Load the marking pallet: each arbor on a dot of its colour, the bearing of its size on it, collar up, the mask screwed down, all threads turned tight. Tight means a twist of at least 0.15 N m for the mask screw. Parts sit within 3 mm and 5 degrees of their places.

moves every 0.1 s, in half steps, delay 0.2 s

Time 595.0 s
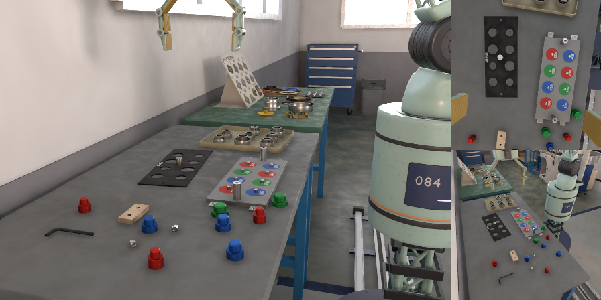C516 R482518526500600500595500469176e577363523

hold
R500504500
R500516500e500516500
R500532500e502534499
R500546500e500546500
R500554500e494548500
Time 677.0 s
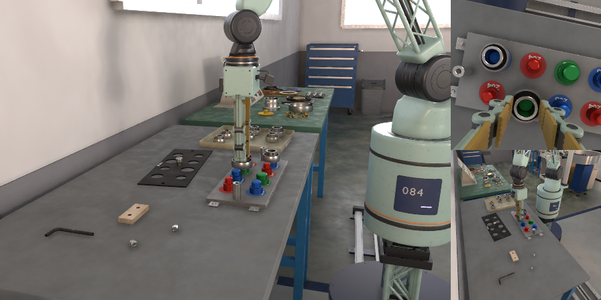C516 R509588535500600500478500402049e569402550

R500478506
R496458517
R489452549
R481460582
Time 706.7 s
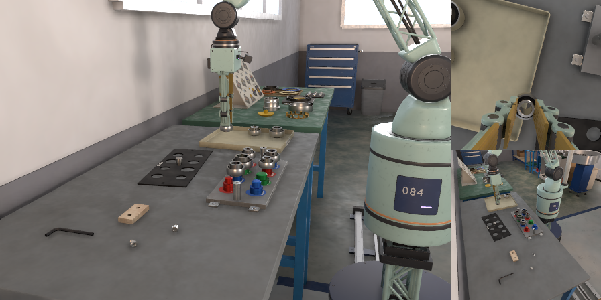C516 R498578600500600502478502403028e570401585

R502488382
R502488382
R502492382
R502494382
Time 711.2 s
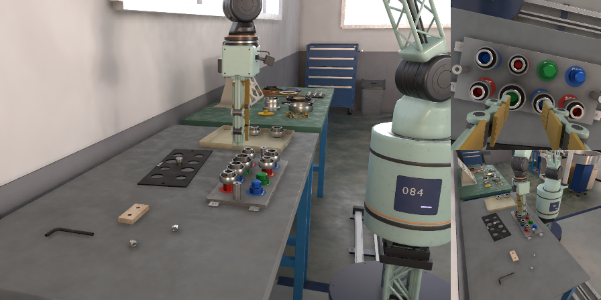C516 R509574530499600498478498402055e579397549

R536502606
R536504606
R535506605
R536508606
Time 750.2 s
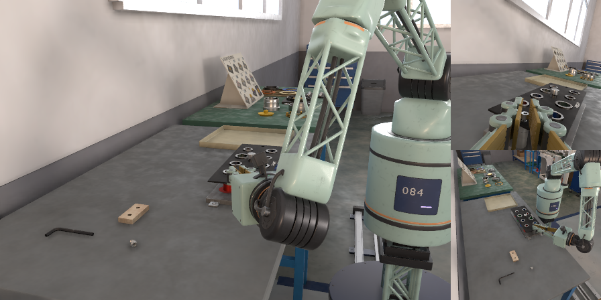C516 R505587482477512597597500523012e562476450

hold
hold
hold
R500496500
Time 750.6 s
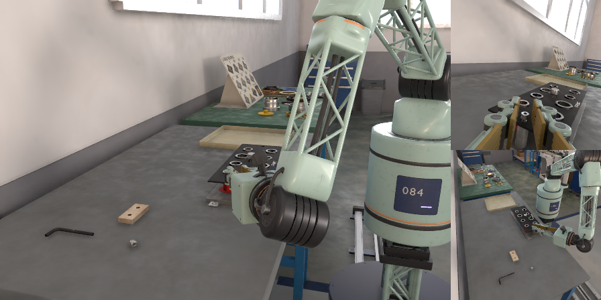C516 R505587482477514596597500523029e562475451

R497478497498500501500
R495458494494504508500
R483456483477512522500
R470466471460520540500
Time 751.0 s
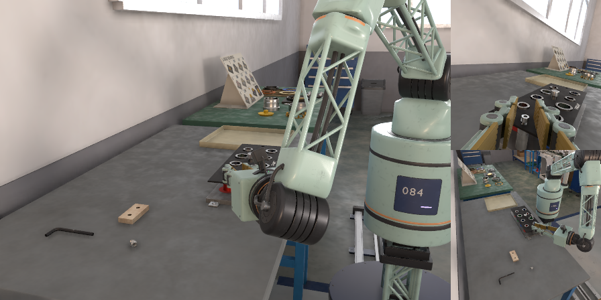C516 R505584481477514596597501523030e563474451

R460480463451526547500
R458490460448530553500
R455500457448534553500
R455504457449538551500
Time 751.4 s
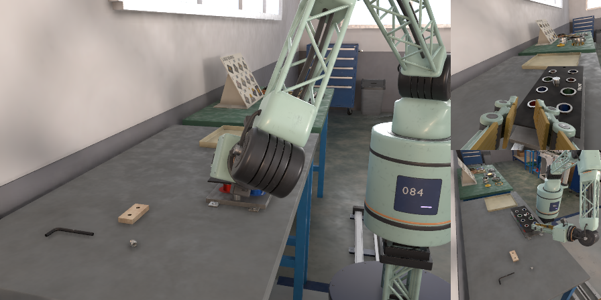C516 R499578475485535592595532503030e562463458

R452508454449542551500
R454510455451544550500
R452514454452548549500
R451516452453552546500
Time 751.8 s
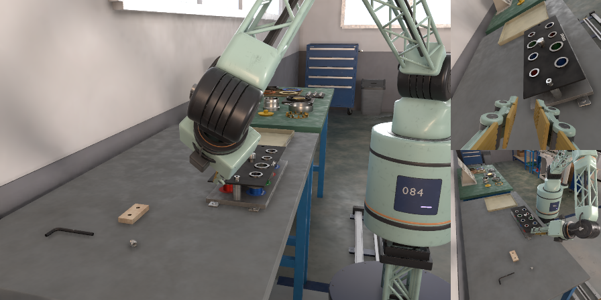C516 R489578466492560579571559463030e559455467

R450518451453554543500
R450520451456556541500
R450520451458560537500
R449522449458562537500
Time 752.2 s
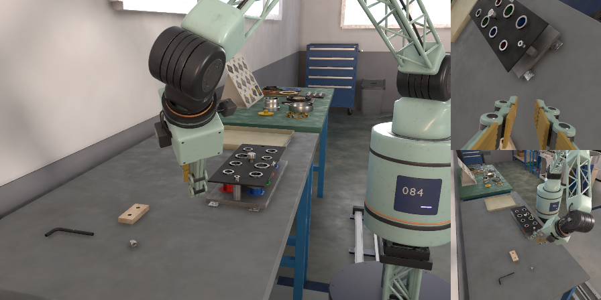C516 R479581456495580560529559424030e555451474

R450524451459564532500
R450526448459568530500
R446528449461570525500
R447528448461570523500
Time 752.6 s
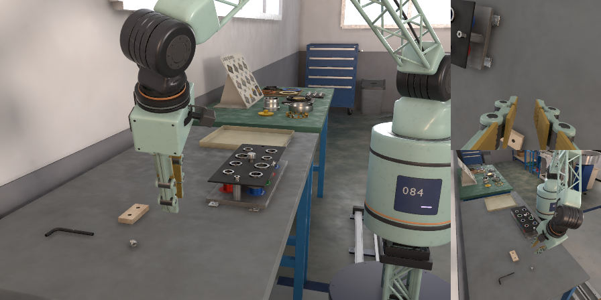C516 R469586446497592539478537410030e550451480

R449532449463570518500
R452534454466566516500
R462532464472552511500
R476526476480536507500
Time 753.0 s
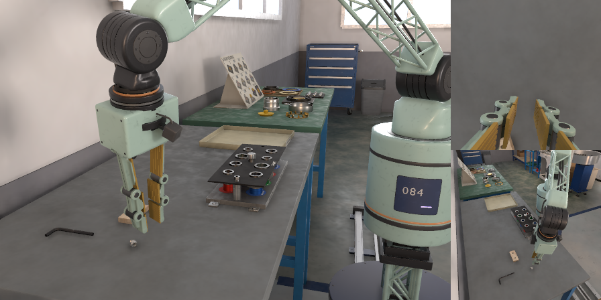C516 R458592435497598518431511428030e544454485

R488516486488518505500
R496508495
R500502500497500503500
hold
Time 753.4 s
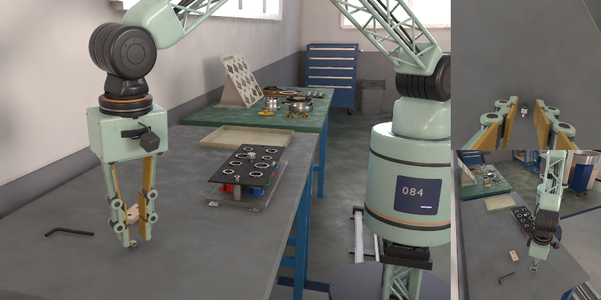C516 R453596431496600508417501445030e540457487

hold
R501510502
R504518502
R504522502
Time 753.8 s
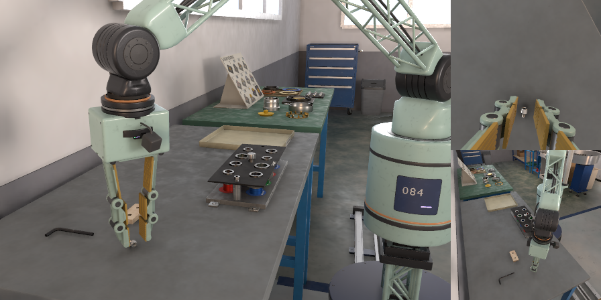C516 R454596431495600507417500445030e541455487

R501518502
R501514502
R500510500
hold
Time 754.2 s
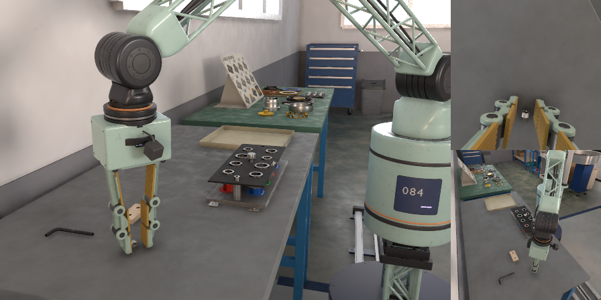C516 R454600431495600507417500445030e540457487

R500502500
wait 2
R500502500500500500490
R500502500500500500490
R500502500500500500490
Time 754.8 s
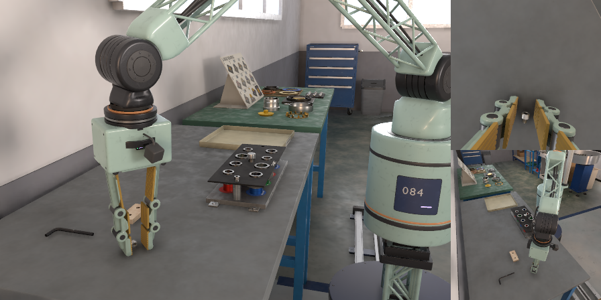C516 R454601431495600507417500445030e540457486

R500500500500500500480
hold
hold
hold
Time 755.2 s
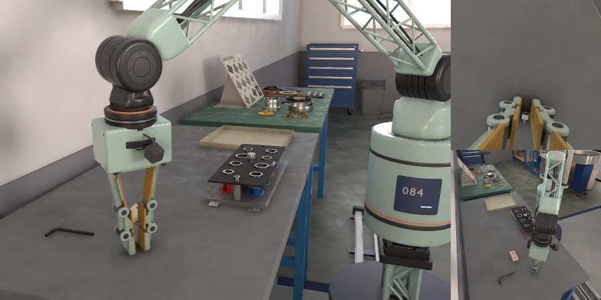C516 R454601431495600507417500445012e540457486

hold
R501490504
R505474512500500497500
R517458533497498490500
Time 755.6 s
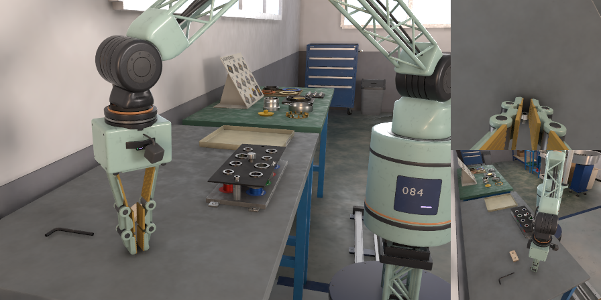C516 R454601431495600507417500445012e540457486

R534456561494494481500
R547458586492492472500
R554464599490492469500
R555470603487494466500
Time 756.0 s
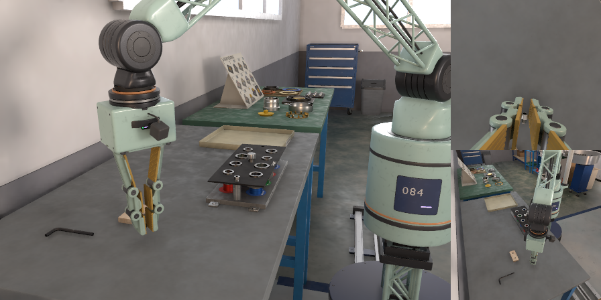C516 R459593440502600504418504442012e541450492

R556474602485494468500
R555478601483496467500
R557478604481496469500
R556478605478498469500
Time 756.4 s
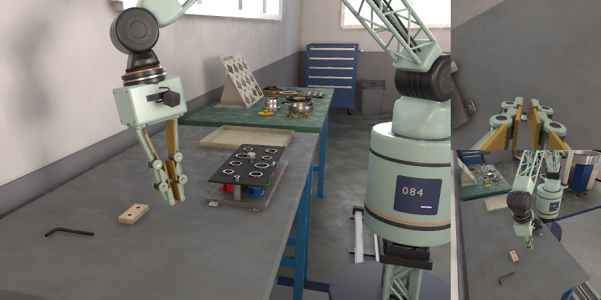C516 R470587461521598494423513438012e540440509

R557480604475500471500
R555484603472502471500
R556484605471504472500
R556486605468508475500
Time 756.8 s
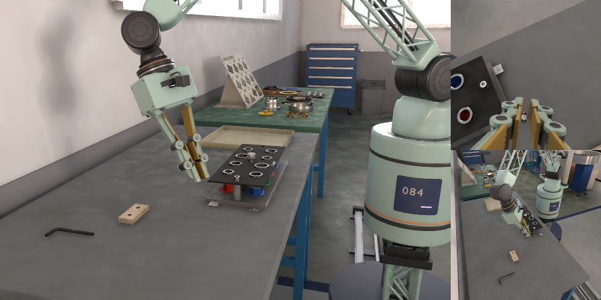C516 R483583484539589476426515435012e537432533

R556484602466512476500
R555486603463514479500
R555488603462516480500
R553490602463520482500
